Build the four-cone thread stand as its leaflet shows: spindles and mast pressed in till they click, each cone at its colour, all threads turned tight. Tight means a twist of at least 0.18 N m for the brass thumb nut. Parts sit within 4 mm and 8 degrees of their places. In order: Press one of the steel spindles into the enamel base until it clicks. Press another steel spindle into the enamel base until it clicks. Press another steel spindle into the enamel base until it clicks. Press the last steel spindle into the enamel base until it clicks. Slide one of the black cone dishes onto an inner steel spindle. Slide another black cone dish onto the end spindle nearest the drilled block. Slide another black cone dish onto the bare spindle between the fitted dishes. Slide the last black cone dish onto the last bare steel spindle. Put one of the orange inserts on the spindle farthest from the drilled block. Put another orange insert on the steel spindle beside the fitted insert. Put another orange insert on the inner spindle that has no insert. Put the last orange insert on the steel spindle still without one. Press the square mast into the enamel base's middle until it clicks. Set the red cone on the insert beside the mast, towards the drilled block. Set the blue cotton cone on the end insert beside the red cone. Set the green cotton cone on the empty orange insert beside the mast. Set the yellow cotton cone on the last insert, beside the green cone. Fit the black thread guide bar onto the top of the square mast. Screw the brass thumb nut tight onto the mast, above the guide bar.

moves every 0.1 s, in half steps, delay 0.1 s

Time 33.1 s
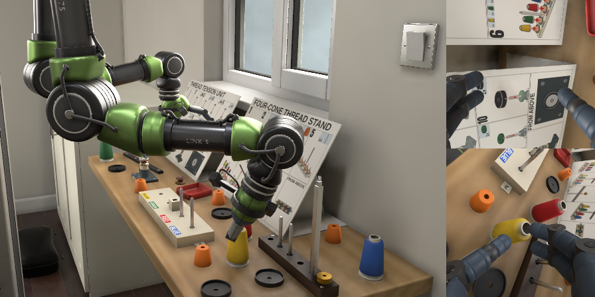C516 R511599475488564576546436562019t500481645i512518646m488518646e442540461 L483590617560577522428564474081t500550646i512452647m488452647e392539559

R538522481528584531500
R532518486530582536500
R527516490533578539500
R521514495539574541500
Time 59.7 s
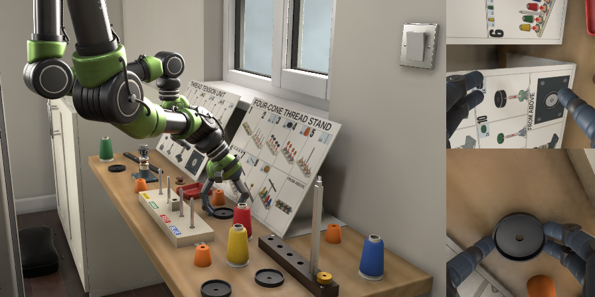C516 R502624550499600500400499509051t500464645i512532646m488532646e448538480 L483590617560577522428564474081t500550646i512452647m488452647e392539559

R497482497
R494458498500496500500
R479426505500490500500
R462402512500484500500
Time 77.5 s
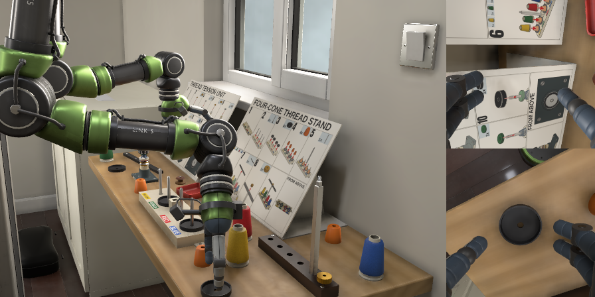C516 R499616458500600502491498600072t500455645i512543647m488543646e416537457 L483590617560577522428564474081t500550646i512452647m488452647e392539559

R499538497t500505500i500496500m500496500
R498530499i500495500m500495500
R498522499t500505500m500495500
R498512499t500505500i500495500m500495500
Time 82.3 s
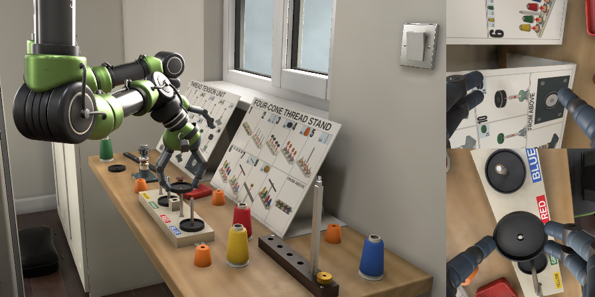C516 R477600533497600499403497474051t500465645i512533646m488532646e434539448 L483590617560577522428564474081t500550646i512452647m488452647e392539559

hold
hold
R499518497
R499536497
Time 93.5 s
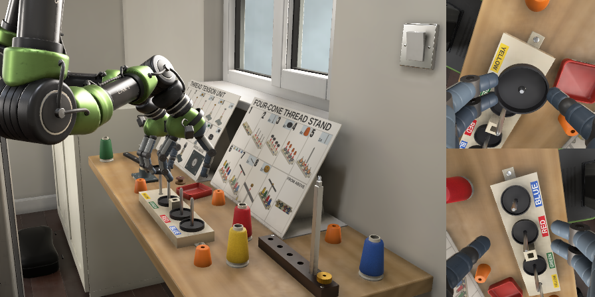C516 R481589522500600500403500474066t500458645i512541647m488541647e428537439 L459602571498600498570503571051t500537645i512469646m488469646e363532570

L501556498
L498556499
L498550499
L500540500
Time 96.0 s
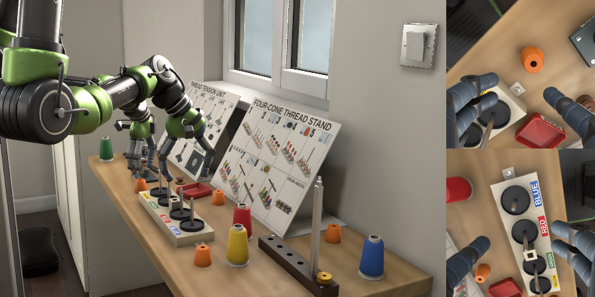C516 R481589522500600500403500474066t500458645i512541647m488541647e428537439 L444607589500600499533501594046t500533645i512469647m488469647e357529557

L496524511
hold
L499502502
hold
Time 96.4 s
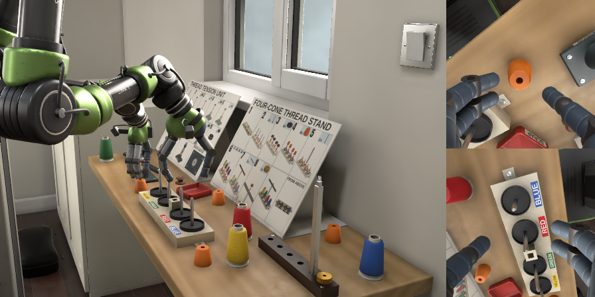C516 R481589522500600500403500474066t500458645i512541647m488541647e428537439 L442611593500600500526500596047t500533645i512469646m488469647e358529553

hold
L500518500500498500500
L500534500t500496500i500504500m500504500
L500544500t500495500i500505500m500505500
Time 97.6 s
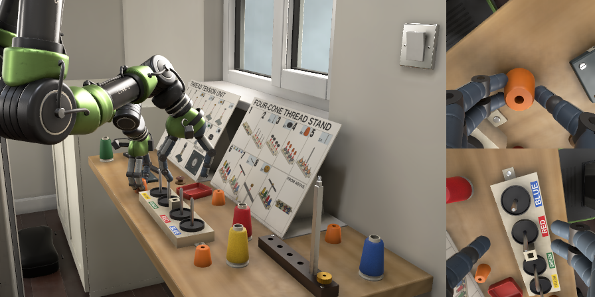C516 R481589522500600500403500474066t500458645i512541647m488541647e428537439 L442621593500600500526500597026t500522646i512478647m488479647e361531554

Lt500493497i500505498m500504498
Lt500491497i500506498
Lm500505499
Lm500505499
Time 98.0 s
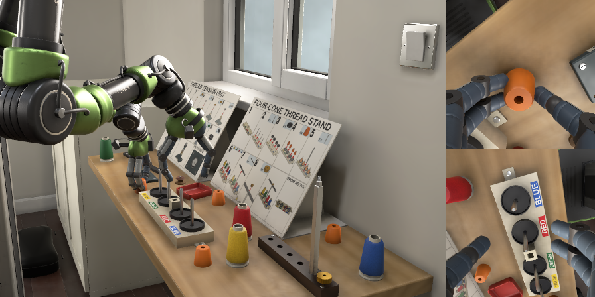C516 R481589522500600500403500474066t500458645i512541647m488541647e428537439 L442621593500600500526500597025t500521645i512479646m488480646e361531554

L500496500i500506498
L500478500500502500500
L503456499500504500500m500506498
L515422493500512500500i500507498
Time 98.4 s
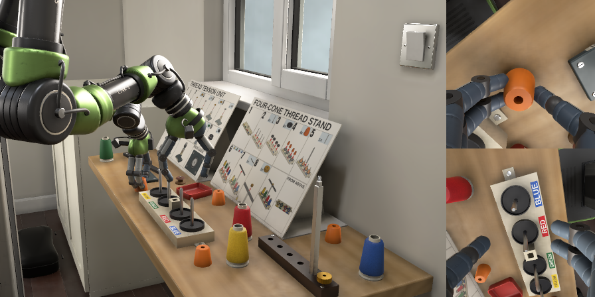C516 R481589522500600500403500474066t500458645i512541647m488541647e428537439 L442619593500600500526500597025t500521645i512479646m488480646e361531554

L531398485500522500500t500492498
L543386466497534501500
L552388448497542501500t500491497i500508498m500507498
L555406428498548499500
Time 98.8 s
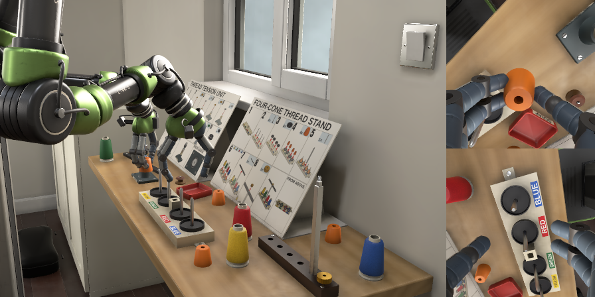C516 R481589522500600500403500474066t500458645i512541647m488541647e428537439 L448601589500600500540500591024t500521645i512479646m488480646e358530556

L555430415500548500500
L550466418500544500500
L542498432500536500500
L528522457500524500500
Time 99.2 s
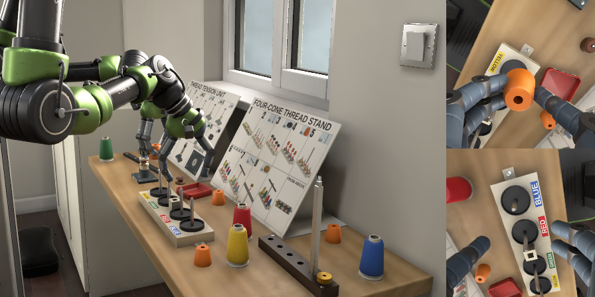C516 R481589522500600500403500474066t500458645i512541647m488541647e428537439 L457590575500600500565500576024t500521645i512479646m488480646e359531567

L514532477
L504524493498506499500
L501512498
hold
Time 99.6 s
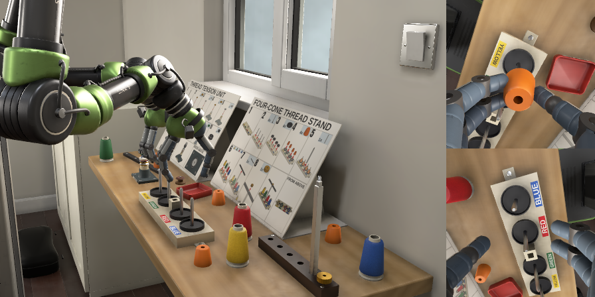C516 R481589522500600500403500474066t500458645i512541647m488541647e428537439 L460595571500600500571500571024t500521645i512479646m488480646e363532571

hold
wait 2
L498500499
L496502499
L496506499
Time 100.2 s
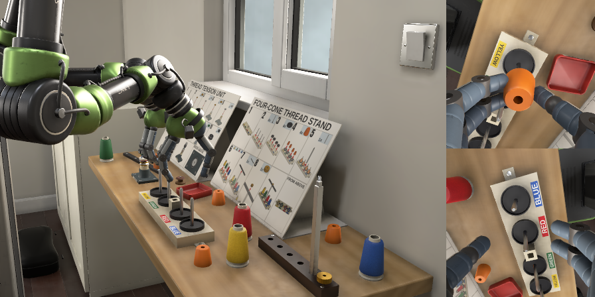C516 R481589522500600500403500474066t500458645i512541647m488541647e428537439 L460595571500600500571500570024t500521645i512479646m488480646e362532570

L498510499
L498510499
L500510500
L498510499
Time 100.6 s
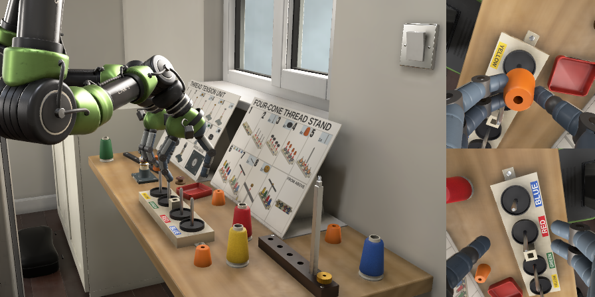C516 R481589522500600500403500474066t500458645i512541647m488541647e428537439 L459597571500600500571500570024t500521645i512479646m488480646e362532570

L500510500
hold
hold
hold
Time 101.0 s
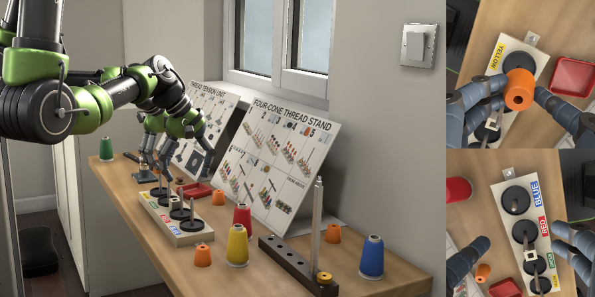C516 R481589522500600500403500474066t500458645i512541647m488541647e428537439 L459598571500600500571500570024t500521645i512479646m488480646e362532570

L499516497
L499532497
L498548499
L500554500
L500552500
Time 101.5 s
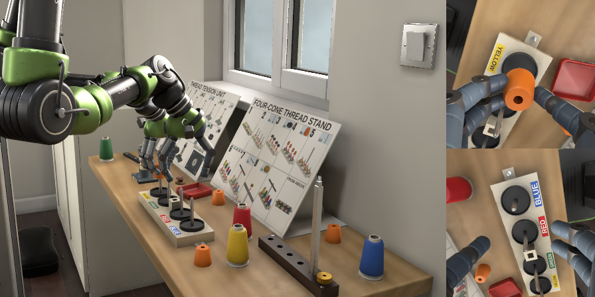C516 R481589522500600500403500474066t500458645i512541647m488541647e428537439 L459603571500600500571500570024t500521645i512479646m488480646e363532570

L500546500
L498536499
L498526499
L498514499
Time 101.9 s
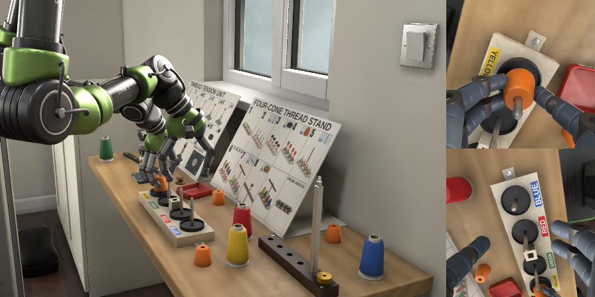C516 R481589522500600500403500474066t500458645i512541647m488541647e428537439 L460612571500600500571500570024t500521645i512479646m488480646e365533570

hold
hold
hold
R508504475500520500500 L500500500500498500500t500496499i500504499m500504499
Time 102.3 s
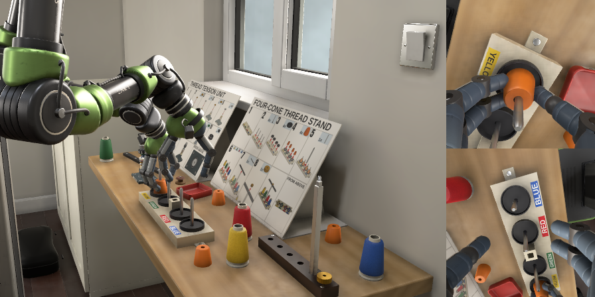C516 R481589522500600500403500474066t500458645i512541647m488541647e428537439 L459614571500600500571500570024t500521645i512479646m488480646e365533570

R522506448500538500500 Lt500499500i500500501m500501500
R536502413500554500500 Lt500501500i500498500m500498500
R545496395500558500500 L499496497503498499500i500499500m500499500
R537494399500548500500 L498478499t500501500i500499500m500498500
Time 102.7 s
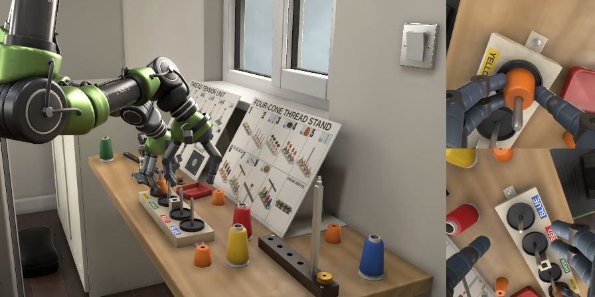C516 R485590511500600500400500498066t500458645i512541647m488541647e425536437 L460614571500600500570500571027t500522645i512477647m488479646e365533570

R523496421498534499500 L498454499500498500500t500503500i500498500m500497500
R510498453 L499424502493496502500t500510500i500490500m500490500
R503498480499506497500 L503404503487492502500i500492500
L524404498485490501500m500494500
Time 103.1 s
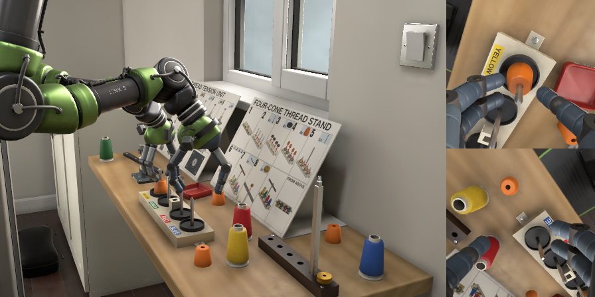C516 R489589498500600500401500517066t500458645i512541647m488541647e417534436 L459604571500600498569501573039t500528645i512472647m488473647e364533570

L553418493487488502500
L592448490495488502500
L622480489501488503500
L637516494508490501500
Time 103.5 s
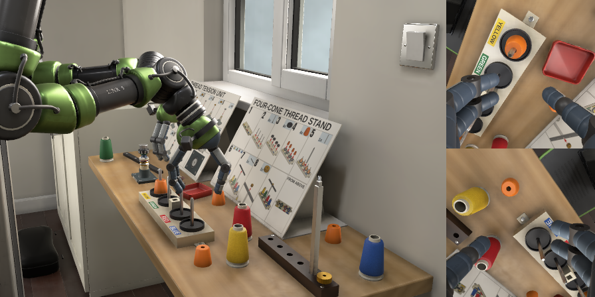C516 R489589498500600500401500517066t500458645i512541647m488541647e416534435 L470591570500600492563507577046t500532645i512469647m488469647e371535567

L637544501511490499500
R500500500 L621570506511492499500
L599584509511494499500
L561580506507496498500
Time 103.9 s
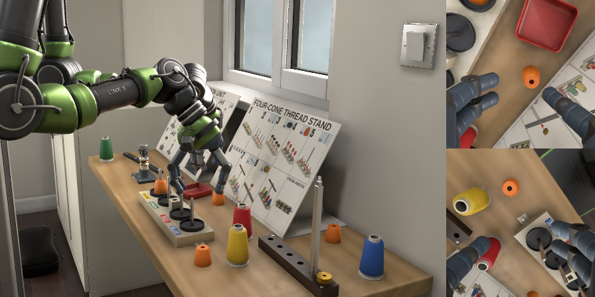C516 R490589498500600500401500517066t500458645i512541647m488541647e416534435 L494600570499600497559503581047t500533645i512469647m488469647e396540566

L528566503
L506540502
L499518502
L497504501
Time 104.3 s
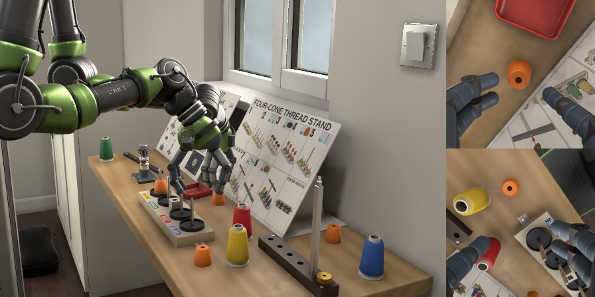C516 R490589498500600500401500517066t500458645i512541647m488541647e416534435 L500611571499600500558501582047t500533645i512469647m488469647e406540565

hold
hold
L498516499
L498534499503500499500t500497501i500504500m500504500
L498544499t500496501i500505500m500505500
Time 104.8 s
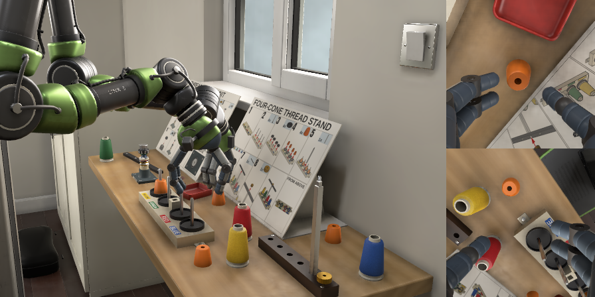C516 R490589498500600500401500517066t500458645i512541647m488541647e416534436 L500612571500600500558500582047t500533645i512469647m488469647e406540565

L498542499t500496500i500505500m500505500
L496532499t500495500i500505500m500505500
L496524499t500494500i500505500m500505500
Li500505500m500505500
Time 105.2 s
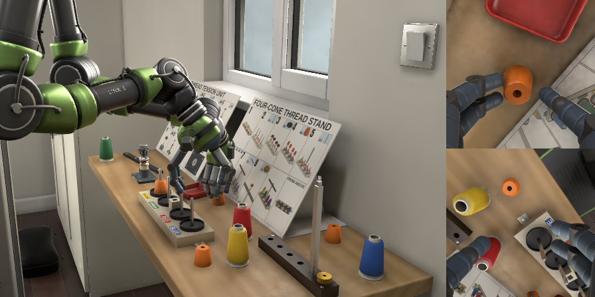C516 R490589498500600500401500517066t500458645i512541647m488541647e416534436 L500620571500600501558499582037t500528646i512474647m488474647e407540565

Lt500495500i500505500m500505500
Lt500495500i500505500m500505500
Lt500499500i500502500m500505500
Lt500497499i500502499m500502499
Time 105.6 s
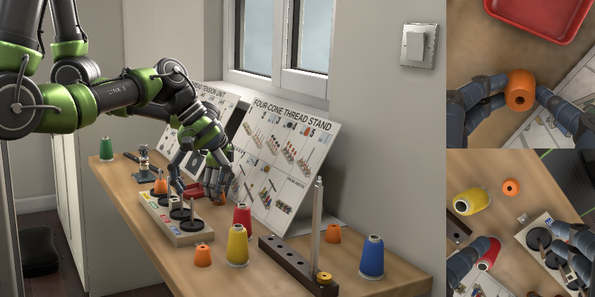C516 R490589498500600500401500517066t500458645i512541647m488541647e416534436 L500621571500600501558499582027t500523646i512479647m488479647e408540564

Lt500493497i500505498m500504498
Lt500488496i500508497m500507497
Li500509497
Lm500508498
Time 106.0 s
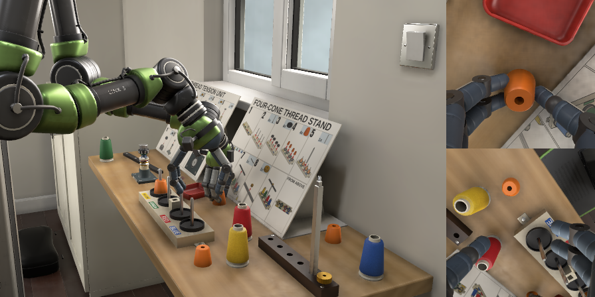C516 R490589498500600500401500517066t500458645i512541647m488541647e416534436 L500621571500600501558499582024t500521645i512480646m488480646e408540564

L498496499
L497476501
L492452499500502500500
L473420499498506499500
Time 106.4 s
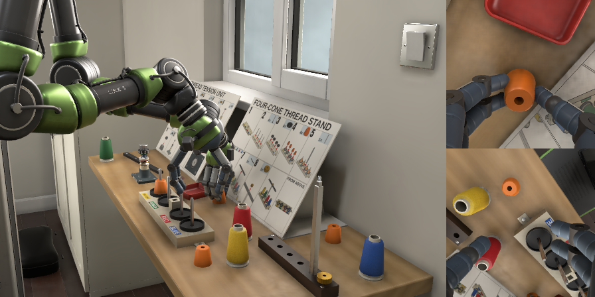C516 R490589498500600500401500517066t500458645i512541647m488541647e416534436 L500619571500600501558499582024t500521645i512480646m488480646e407540565

L449398493498512499500
L424390482498518499500
L407394468499524502500
L397410448499528502500
